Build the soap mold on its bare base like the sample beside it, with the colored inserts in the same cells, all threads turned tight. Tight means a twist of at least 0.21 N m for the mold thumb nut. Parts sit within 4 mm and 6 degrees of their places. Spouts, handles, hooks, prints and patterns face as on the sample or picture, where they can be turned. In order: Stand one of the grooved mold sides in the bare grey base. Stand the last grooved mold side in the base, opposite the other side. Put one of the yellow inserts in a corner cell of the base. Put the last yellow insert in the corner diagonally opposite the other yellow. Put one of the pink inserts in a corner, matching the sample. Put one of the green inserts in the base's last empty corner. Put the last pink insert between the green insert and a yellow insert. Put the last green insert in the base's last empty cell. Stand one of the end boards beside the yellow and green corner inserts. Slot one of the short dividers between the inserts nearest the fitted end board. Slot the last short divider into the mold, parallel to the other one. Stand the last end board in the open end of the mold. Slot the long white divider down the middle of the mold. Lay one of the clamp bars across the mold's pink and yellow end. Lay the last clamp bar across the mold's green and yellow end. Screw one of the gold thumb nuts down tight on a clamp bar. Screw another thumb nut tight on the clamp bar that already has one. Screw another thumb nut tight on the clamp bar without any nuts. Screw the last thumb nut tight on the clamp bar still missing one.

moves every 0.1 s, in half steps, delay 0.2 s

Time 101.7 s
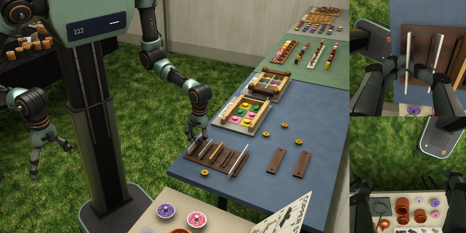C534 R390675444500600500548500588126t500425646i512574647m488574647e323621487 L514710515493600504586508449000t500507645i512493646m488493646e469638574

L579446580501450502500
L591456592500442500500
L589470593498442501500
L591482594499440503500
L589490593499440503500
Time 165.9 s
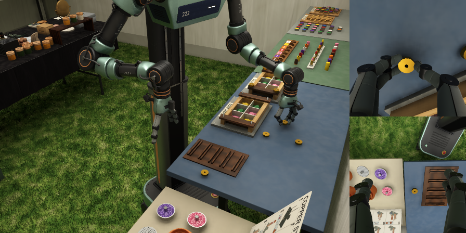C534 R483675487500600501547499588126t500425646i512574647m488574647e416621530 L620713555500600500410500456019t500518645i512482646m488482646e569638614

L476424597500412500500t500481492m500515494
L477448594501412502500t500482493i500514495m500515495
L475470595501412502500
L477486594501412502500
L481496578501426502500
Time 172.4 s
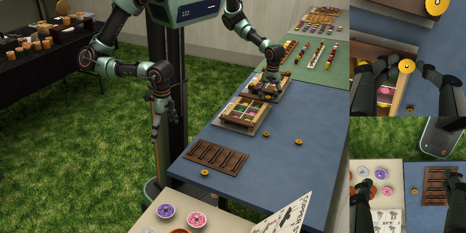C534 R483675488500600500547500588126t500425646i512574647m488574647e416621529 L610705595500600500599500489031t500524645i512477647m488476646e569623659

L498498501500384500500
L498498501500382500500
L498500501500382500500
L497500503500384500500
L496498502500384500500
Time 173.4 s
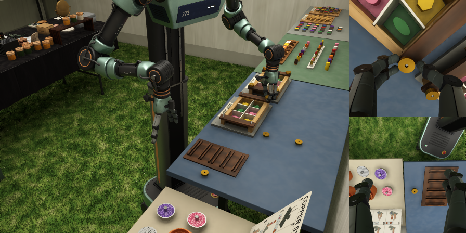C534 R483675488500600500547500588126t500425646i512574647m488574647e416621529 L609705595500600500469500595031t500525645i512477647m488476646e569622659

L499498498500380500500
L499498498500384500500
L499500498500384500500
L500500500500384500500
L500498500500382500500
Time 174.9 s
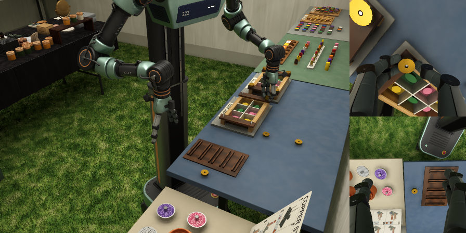C534 R483675488500600500547500588126t500425646i512574647m488574647e416621529 L609705594500600500523500403024t500520646i512480647m488480646e569623658

L496498502500612500500
L496498502500616500500t500488496i500511497m500508498
L496498502500618500500
L497498503499618498500
L499498503499618498500t500489496
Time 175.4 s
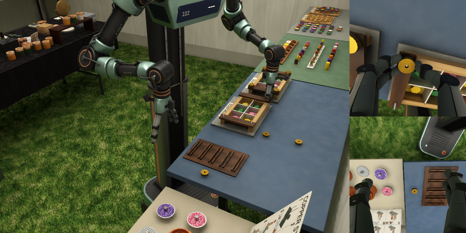C534 R483675488500600500547500588126t500425646i512574647m488574647e416621529 L609705594500600500457500410020t500519645i512481646m488482646e568623658

L499498503500616500500
L499500503500616500500t500491497i500508498m500506498
L499500503500618500500t500492497
L501498502500620500500m500505498
L501498502500618500500
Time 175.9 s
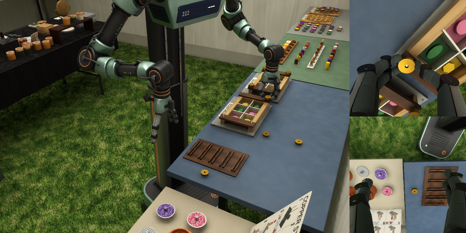C534 R483675488500600500547500588126t500425646i512574647m488574647e416621529 L609705595500600500400500503020t500519645i512482647m488482646e568623659

L501500502500616500500t500493497i500507497
L501500502500616500500i500507498
L501498502500616500500t500492497
L501498502500616500500t500491497i500508497m500506498
L503500501500618500500t500490497i500509497
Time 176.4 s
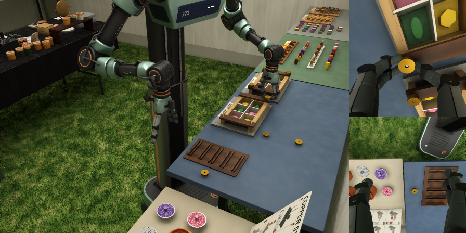C534 R483675488500600500547500588126t500425646i512574647m488574647e416621529 L609705595500600500446500584020t500519645i512482646m488482646e568623659

L502500499500620500500
L502498499500618500500
L502498499500616500500
L502500499500616500500i500508497
L499500498500616500500t500491497
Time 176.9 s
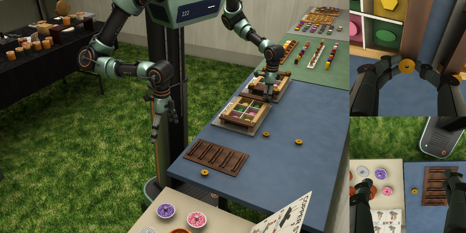C534 R483675488500600500547500588126t500425646i512574647m488574647e416621529 L609705595500600500556500583020t500519645i512482646m488482646e569623659

L499498498500616500500
L499498498500618500500i500508498
L499500498500616500500i500507498
L499500498500616500500t500496499i500503499m500502499
L497498499500616500500t500501500i500500499m500499500
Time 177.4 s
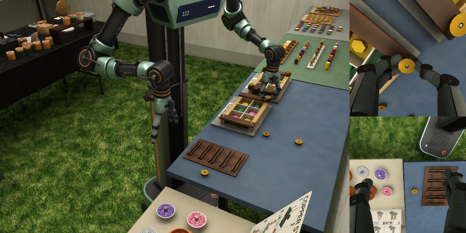C534 R483675488500600500547500588126t500425646i512574647m488574647e416621529 L610705595500600500600500502020t500519645i512482646m488482646e569623659

L497498499500588500500t500502500i500498500m500498500
L498500501500546500500t500503500i500498500m500497500
Lt500503500i500497500m500496500
hold
Lm500499500
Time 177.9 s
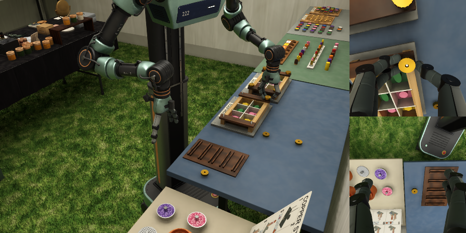C534 R483675488500600500547500588126t500425646i512574647m488574647e416621529 L609705594500600500570500429025t500521645i512480646m488480646e568623658

L501498502500470500500
L501498502500424500500
L501498502500394500500t500501500i500499500
L499500503500384500500m500499500
L499500503500384500500t500501500
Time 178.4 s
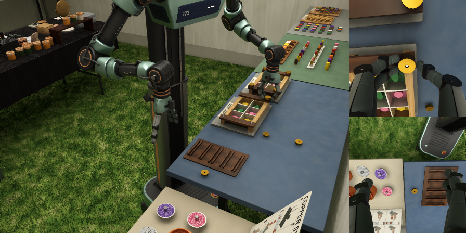C534 R483675488500600500547500588126t500425646i512574647m488574647e416621529 L610705595500600500590500457029t500524645i512477646m488478646e569623658

L499498503500382500500t500501500
L498498501500382500500
L498498501500386500500
L498498501500384500500
L499498503500384500500
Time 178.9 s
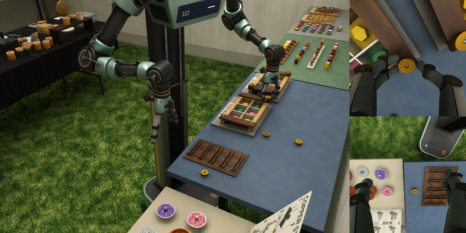C534 R483675488500600500547500588126t500425646i512574647m488574647e416621529 L609705595500600500588500547031t500525645i512477646m488477646e569623659

L498500501500384500500
L498500501500384500500
L498498501500384500500
L498498501500382500500
L497498499500382500500
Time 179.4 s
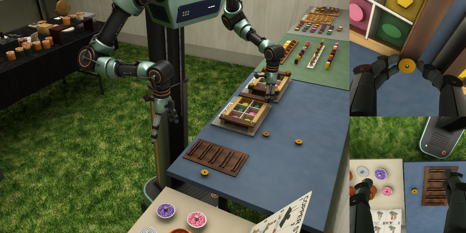C534 R483675488500600500547500588126t500425646i512574647m488574647e416621529 L609705595500600500502500600031t500525645i512477646m488477646e569623659

L497500499500384500500
L497498499500384500500
L498498501500384500500
L498498501500382500500
L500500500500384500500
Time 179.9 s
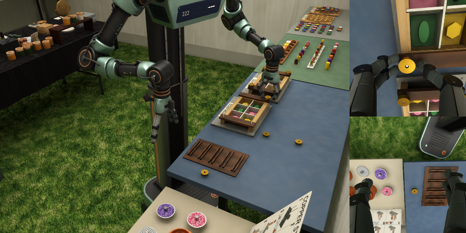C534 R483675488500600500547500588126t500425646i512574647m488574647e416621529 L609705595500600500409500542031t500525645i512477646m488477646e568623659

L499500498500384500500
L501498497500382500500
L502498499500382500500
L502498499502384499500
L500498500500382500500
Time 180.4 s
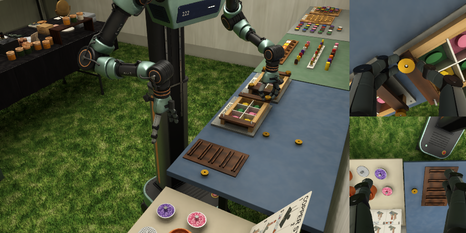C534 R483675488500600500547500588126t500425646i512574647m488574647e416621529 L609705594500600500419500442031t500525645i512477646m488477646e568623659

L500498500500384500500t500495500i500504500m500504500
L501500502500384500500
L501500502500398500500i500504500
L501498502500440500500t500496500i500504500m500504500
L500498500500492500500t500496499i500502500m500502500
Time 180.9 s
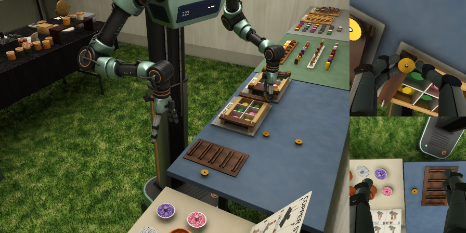C534 R483675488500600500547500588126t500425646i512574647m488574647e416621529 L609705594500600500501500400026t500522645i512479646m488479646e568623658

L498498501500554500500t500490496i500507498m500506498
L498500501500598500500t500486494i500510496m500509497
L498500501500618500500t500489495m500508497
L498498501500616500500t500489496m500508498
L499498503500618500500i500509497
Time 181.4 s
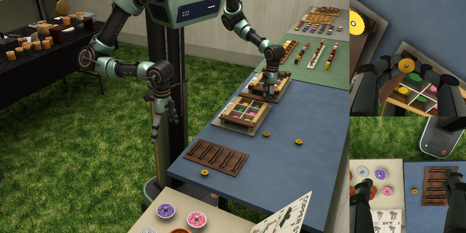C534 R483675488500600500547500588126t500425646i512574647m488574647e416621529 L609705594500600500490500401020t500519645i512481646m488482646e568623658

L499498503500618500500t500488496m500509497
L499498503500618500500
L499498503500620500500
L499498503500616500500t500489496m500507498
L501498502498620501500i500508498
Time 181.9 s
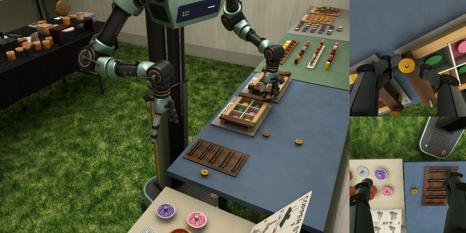C534 R483675488500600500547500588126t500425646i512574647m488574647e416621529 L609705595500600500408500461020t500518645i512482646m488482646e568623658

L501498502498618501500
L501498502500616500500t500490497
L501498502500616500500
L501500502500618500500
L501500502500616500500i500507498m500506498
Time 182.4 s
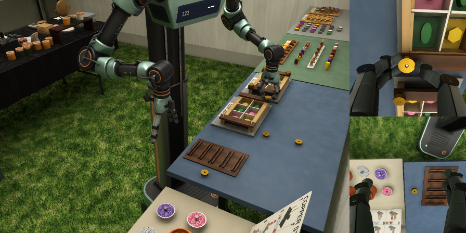C534 R483675488500600500547500588126t500425646i512574647m488574647e416621529 L609705595500600500420500560020t500518645i512481646m488482646e568623659

L500498500500618500500t500491497
L502498499500618500500t500492497m500505498
L502500499500618500500i500506498
L500500500500618500500
L500498500500616500500m500505499
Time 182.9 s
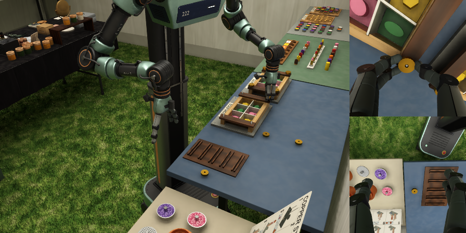C534 R483675488500600500547500588126t500425646i512574647m488574647e416621529 L609705595500600500514500599020t500519645i512481646m488482646e569623659

L500500500500618500500
L499500498500616500500
L499498498500616500500
L499500498500620500500
L499500498500618500500t500494498i500505499m500504499
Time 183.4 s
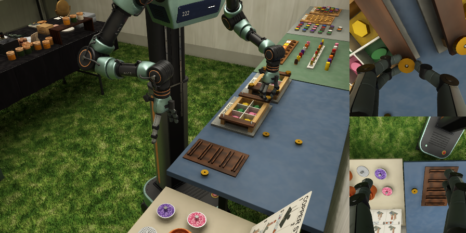C534 R483675488500600500547500588126t500425646i512574647m488574647e416621529 L610705595500600500593500537020t500519645i512481646m488482646e569623659

L497498499500616500500t500498500i500501500m500501500
L497500499500610500500t500501500i500499500m500499500
L498500501500570500500t500502500i500498500m500498500
Lt500503500i500497500m500496500
Lt500503500i500497500m500496500
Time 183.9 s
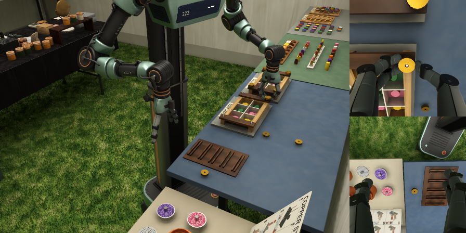C534 R483675488500600500547500588126t500425646i512574647m488574647e416621529 L609705594500600500574500432023t500520646i512480647m488481646e568623658

Li500497500
Li500497500m500499500
L500498500500492500500i500497500
L500498500500454500500
L501500502500410500500t500501500i500499500
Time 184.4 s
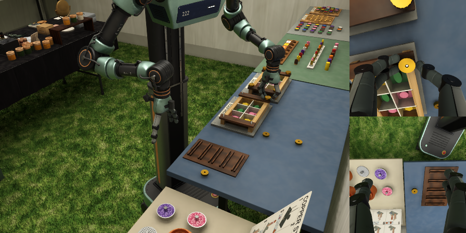C534 R483675488500600500547500588126t500425646i512574647m488574647e416621529 L609705594500600500570500429029t500523646i512477646m488477646e568623658

L501500502500390500500m500499500
L499498503500384500500t500501500i500501500
L499498503500382500500
L499500503500382500500
L499500503500382500500
